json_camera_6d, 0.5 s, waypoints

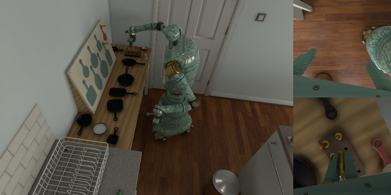R -178 -587 2335, -18 60 78, 43 -67 61, 11. L 86 242 1853, -6 67 74, 38 -67 64, 110. Base. Camera 2218, 4 -68 -73
{"right": {"position": [-0.178, -0.587, 2.335], "rotation": [-0.887, -0.441, 0.138, 0.427, -0.668, 0.610], "gripper": 0.011}, "left": {"position": [0.086, 0.242, 1.853], "rotation": [-0.923, -0.319, 0.215, 0.380, -0.671, 0.637], "gripper": 0.110}, "base": [0.000, 0.000, 0.000]}

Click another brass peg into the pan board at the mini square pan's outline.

{"right": {"position": [-0.207, -0.687, 2.203], "rotation": [-0.632, -0.700, -0.333, 0.448, -0.680, 0.580], "gripper": 0.000}, "left": {"position": [0.086, 0.242, 1.853], "rotation": [-0.923, -0.319, 0.215, 0.380, -0.671, 0.637], "gripper": 0.110}, "base": [0.000, 0.000, 0.000]}
